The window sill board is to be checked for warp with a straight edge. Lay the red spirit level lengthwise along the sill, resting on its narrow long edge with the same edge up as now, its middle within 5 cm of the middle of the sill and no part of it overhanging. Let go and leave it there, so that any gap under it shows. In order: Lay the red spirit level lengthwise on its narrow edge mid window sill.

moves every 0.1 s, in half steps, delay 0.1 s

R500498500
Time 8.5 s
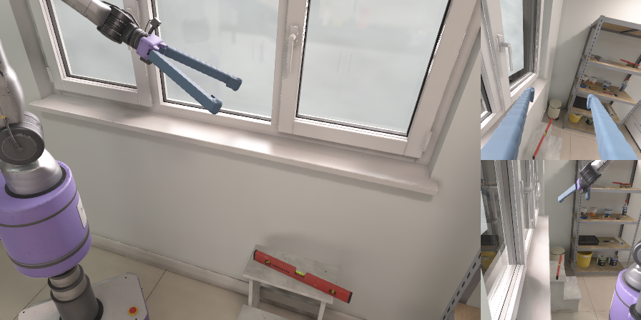C535 R497626514586543472473491404190e328516505

R504508500
R511524499502502504500
R521544497503502505500
R527558496501502506500
R531572496502504508500
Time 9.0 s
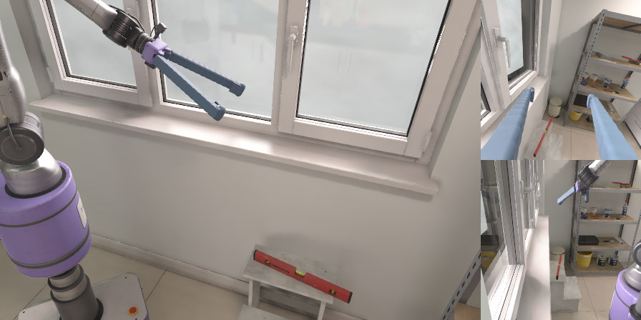C535 R501635513584546471472491404190e337516508

R536582496504504509488
R540590497504504509500
R541594494504504509480
R542596496504504509500
R540594495504502509488
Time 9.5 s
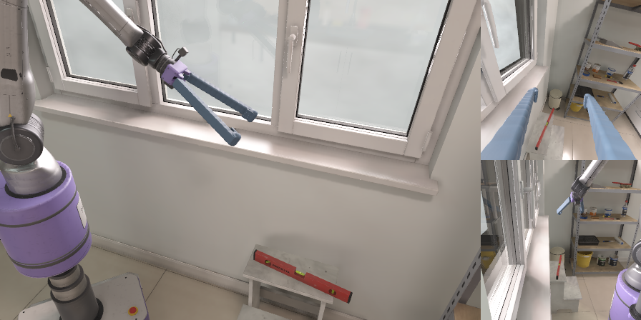C535 R512660512578555469469492405166e362521518

R539594493504502509500
R539594493504502509488
R539596493504502509500
R540596495504502509488
R537596494506502508500
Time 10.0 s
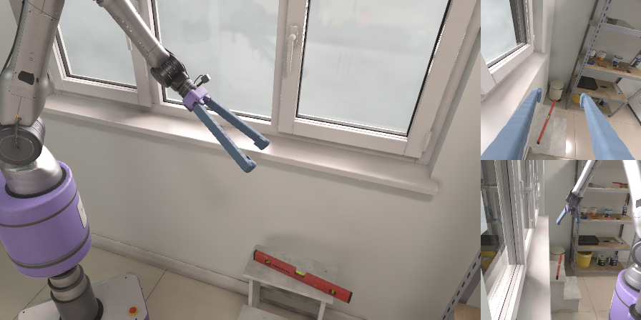C535 R523687510572562469467492406130e387532523

R539594493506502508488
R539594493505502506500
R537594494505502506488
R537596494505502506500
R537596494505500506488
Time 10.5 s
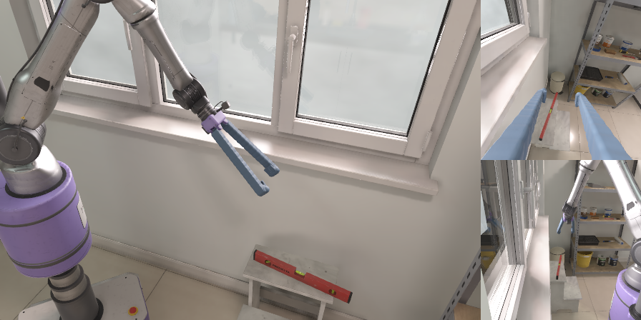C535 R533714509566569470464494407106e411546526

R535596495507500506500
R534594493506500504488
R536594492506502504500
R537596494506502504488
R536596492506500504500
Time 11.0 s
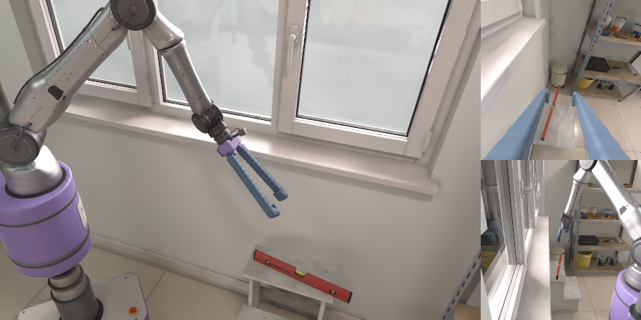C535 R543741507562574472463496407069e431565526

R535596490506500504500
R534594493506500504500
R535594490506500504500
R535594490505500502500
R534594493507500501500
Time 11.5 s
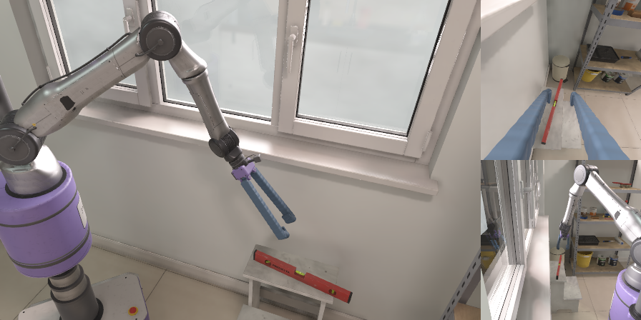C535 R553768504558578475462499408069e447587523

R534596497
R533596500504502500500
R532590507504504498500
R530582512503504496500
R528572513500506496500
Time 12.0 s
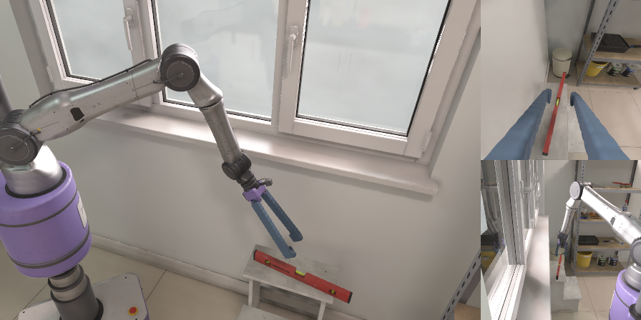C535 R562794505556579476459502409069e458611524

R526562514497506495500
R522550510497508493500
R520540506494510492500
R515528504495508494500
R509516500496508495500
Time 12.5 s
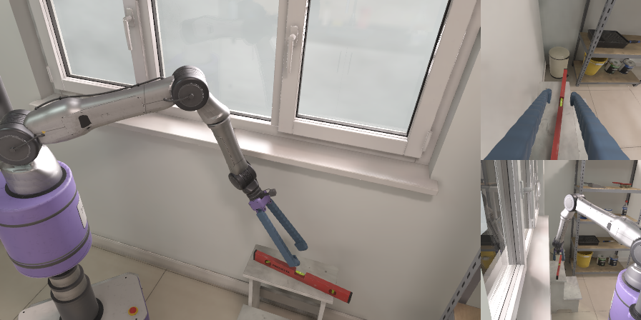C535 R568808508557576469452500413069e462629531

R503504496
R500498500498502496500
R499496498499500498500
hold
hold
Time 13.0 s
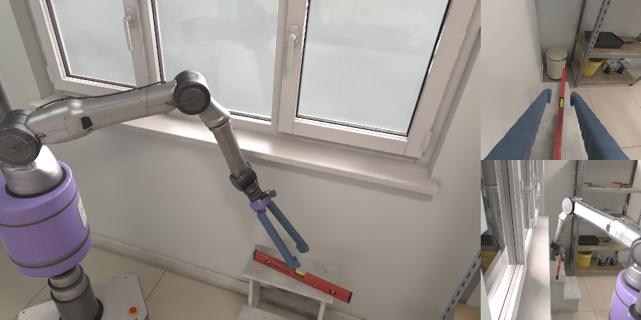C535 R568809507558574466450500414069e462631533

R504510494
R512528488
R521548479
R527556477499498498492
R527562477
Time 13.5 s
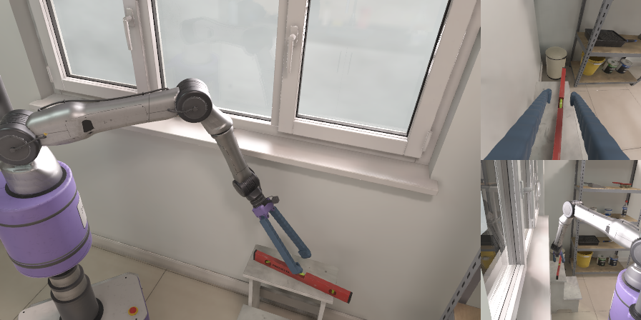C535 R572819503557575466450499414064e464642530

R527558477501498497490
R525548482
R522538485501500497494
R517528490
R512522492
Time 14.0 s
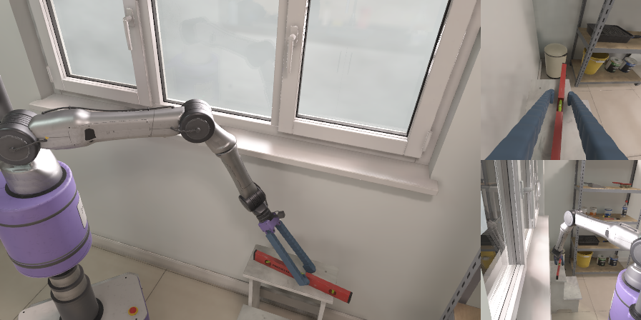C535 R579832499558574466449500414048e466657526

R506510495
R501502497500498500500
hold
R500496500500500500460
R500496500500500500460
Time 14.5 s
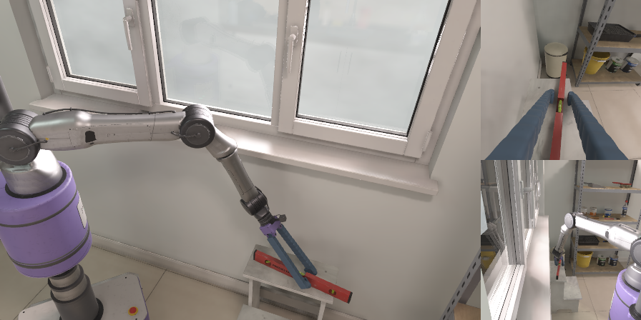C535 R580834498558574466450500413039e466660526

R500496500500500500460
hold
hold
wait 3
R497494499
R497492499
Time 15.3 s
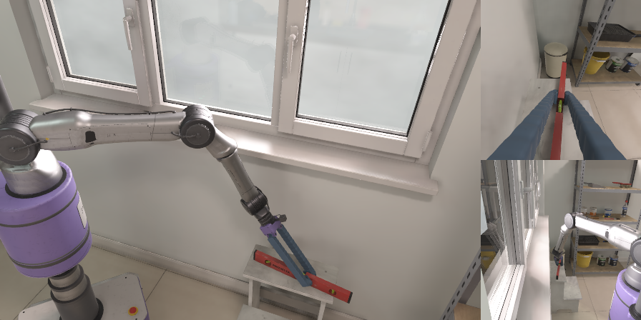C535 R580834498558574466450499413021e466660526

hold
hold
R498472501
R496452502
R490432502
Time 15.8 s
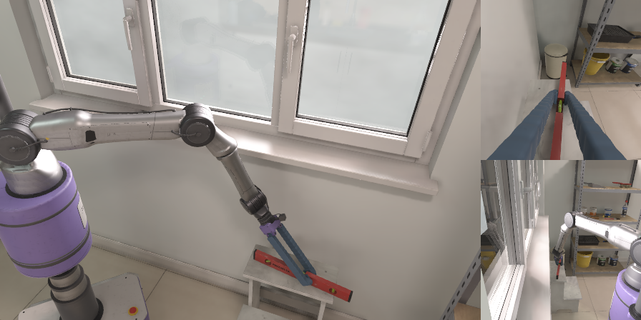C535 R579829499558574466450500413021e466655526

R483420501501500502500
R469408505501498502500
R458400509501496502500
R447400514
R441402516499498503500
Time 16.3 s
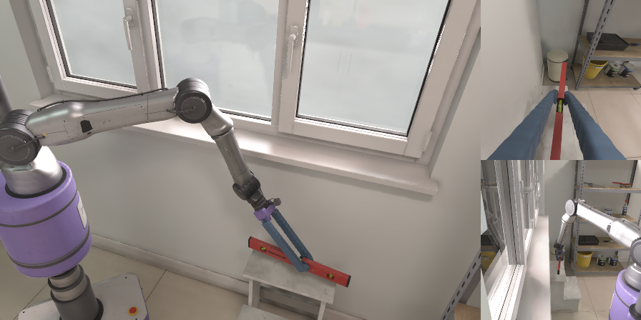C535 R571807501560574469453501412021e463629526

R437406521499498503500
R434408524499496503500
R433408527
R436408528499498503500
R437408530499498503500
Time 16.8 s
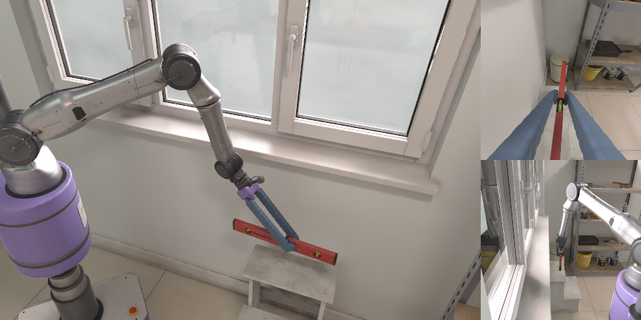C535 R555783508561573471457501410021e454603531

R437410531
R438410533499500503500
R439410535499498503500
R436410534
R436408534
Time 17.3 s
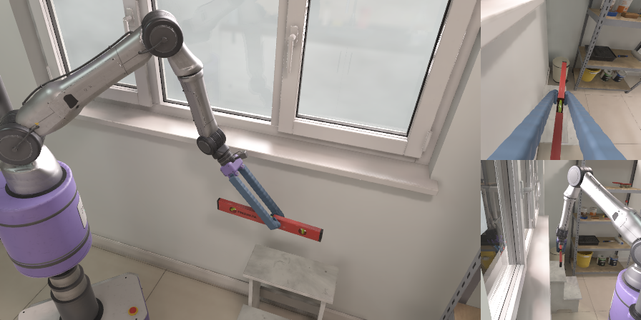C535 R539760517562574472459500409021e439579536

R436408534501500502500
R438410533501498502500
R438410533
R439410535499498503500
R438410538
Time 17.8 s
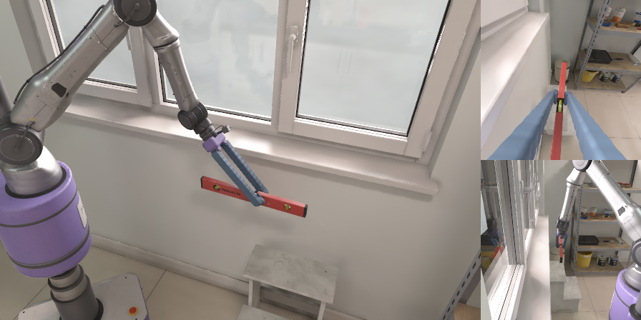C535 R523737526562574474461500408021e420558539

R437410536
R437410536501498502500
R438410538
R438410538
R437414540500498500500
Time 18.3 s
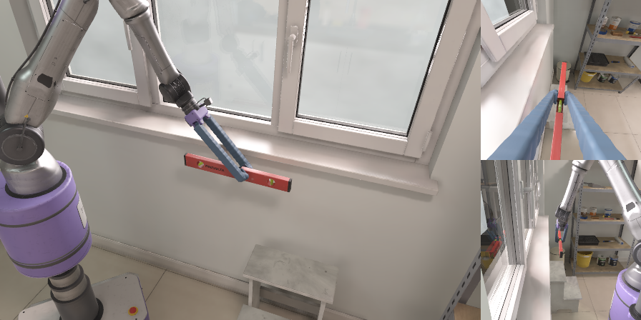C535 R507714536562574475462500408021e396540539

R438416547
R441420554501498502500
R445428566
R448436577501498502500
R450446587501496502500
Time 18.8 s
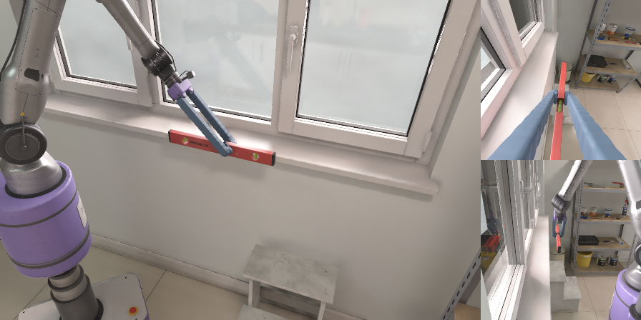C535 R492695551563574475463500407021e374529539

R455458594
R462470593
R464484589
R468496579
R474506567503496501500
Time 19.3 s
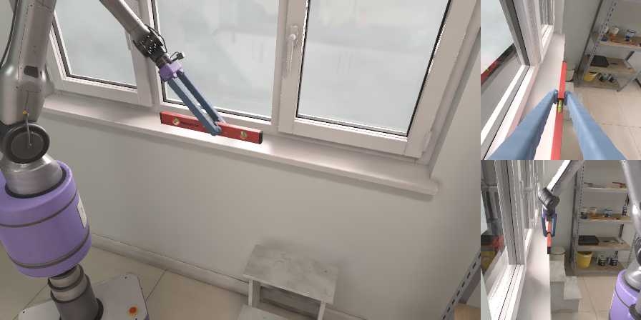C535 R482689574563574475464500407021e366529548

R479514554
R483518543
R486516531
R490514520
R493504510
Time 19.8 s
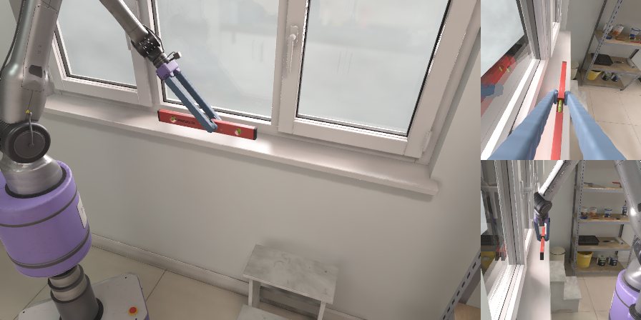C535 R478695585563574477465500406021e367532555

R496498502
hold
hold
hold
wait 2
R497496499
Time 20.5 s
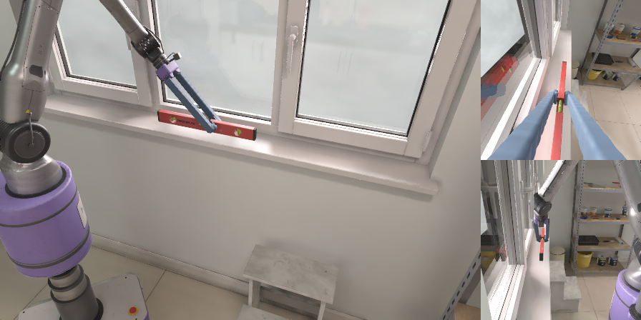C535 R477695586563574477465501406021e367532555

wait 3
R497498499
R497502499
R497506499499500503500
R498506501
R498506501499500503500
R497506499498500501500
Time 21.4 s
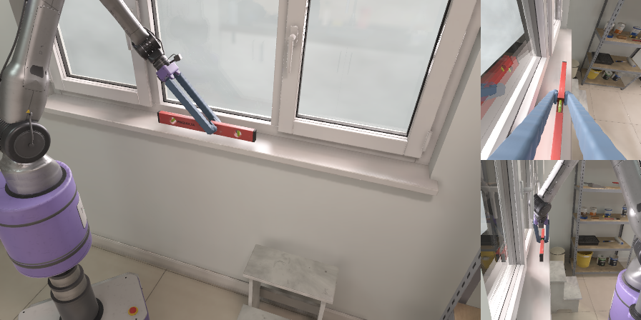C535 R477697586562575476465499406021e369534557

R497506499
R497506499
R499504498
R497504499
R497502499
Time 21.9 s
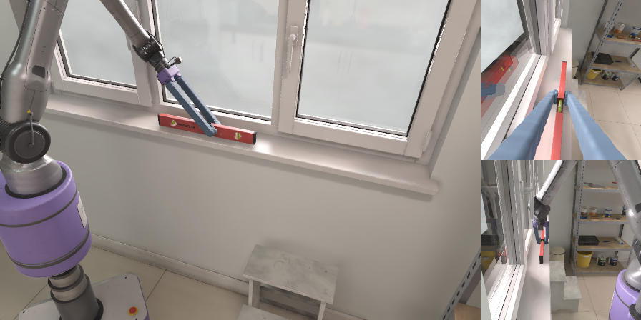C535 R478700586562574476465499406021e370535559

R497502499
R497502499
R497502499
R497494499
hold
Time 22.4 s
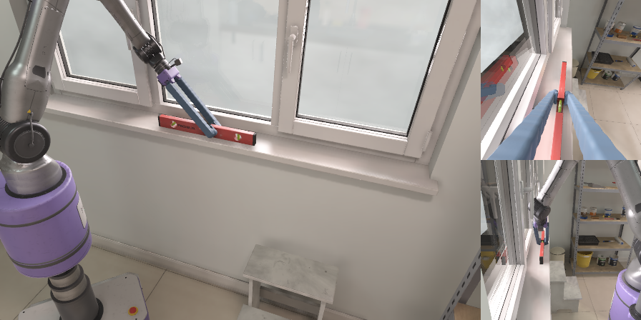C535 R477701586562574476465499406021e370535559

hold
hold
hold
hold
R499498498500500500531
hold
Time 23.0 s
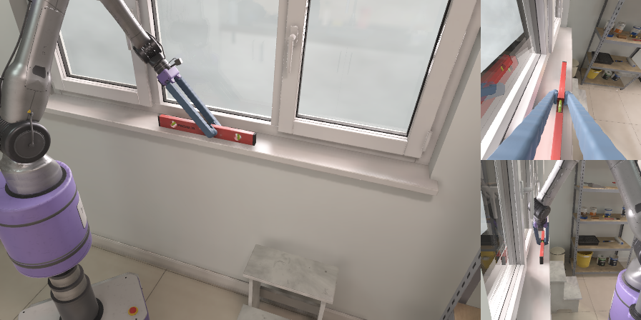C535 R477701585562574476465499406022e370535560

hold
hold
R498492501
R498474501
R497454499
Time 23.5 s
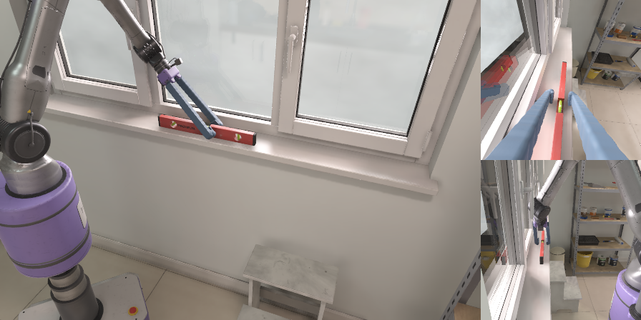C535 R478699586562574476465498406052e369534558

R496436495
R496426491
R491418476
R484422457
R476442434
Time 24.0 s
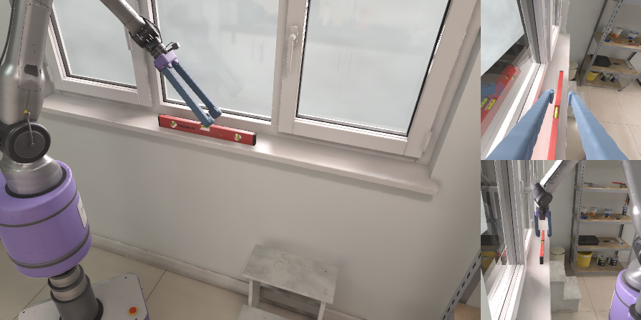C535 R476680581562575476466499406052e359526545

R472464425
R472480425
R473488433
R477492442
R482494451
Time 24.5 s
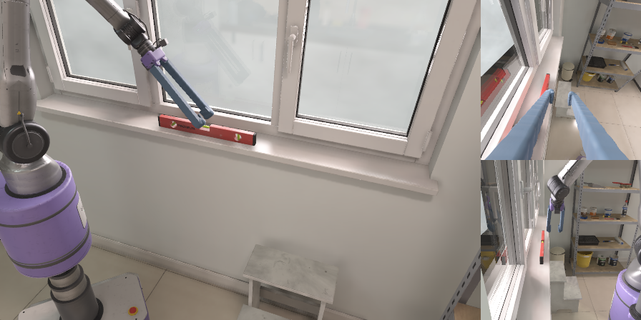C535 R469675562563574477466500406052e349520529

R486496460
R489496472
R493498486
hold
hold
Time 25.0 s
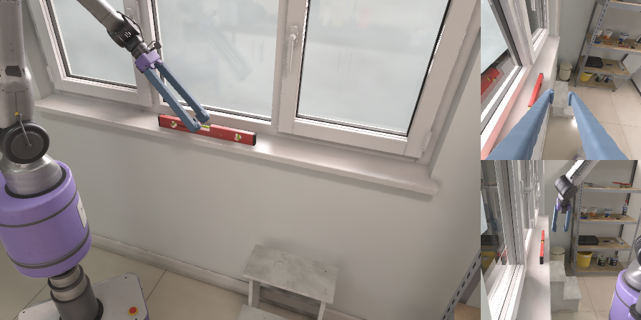C535 R466675556562574476466499406052e347519526

hold
hold
hold
hold
hold
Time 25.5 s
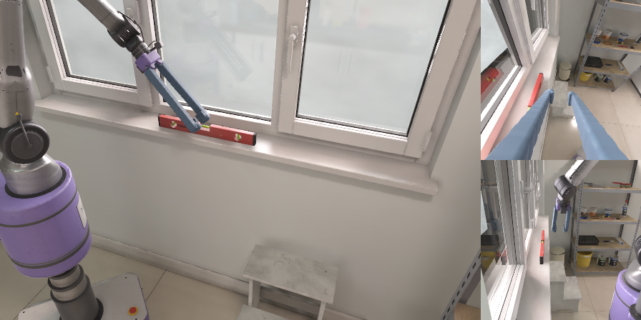C535 R466675556562574476465499406052e347519526

hold
hold
hold
hold
hold
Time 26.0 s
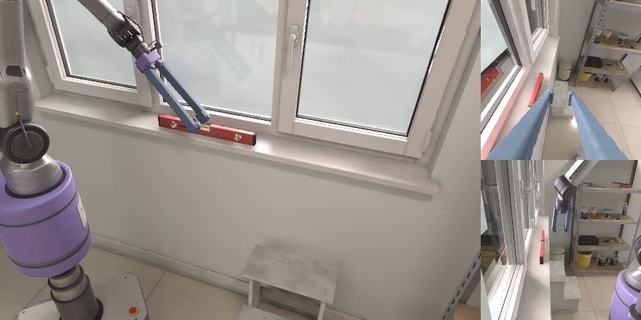C535 R466675556562574476465499406052e347519526

done
